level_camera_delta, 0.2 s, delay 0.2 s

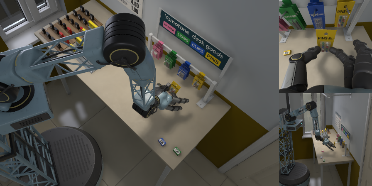R 211 1124 661, 55 58 61, 69 11 -72, 27, tips 0 -27 176, 30 95 176, 0 23 178, -30 95 176. Base. Camera 2087, 3 86 50, 100 -4 0

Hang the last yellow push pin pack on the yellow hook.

R570501482515503469485t500508498i500500500m500487496r500500500 B500500500
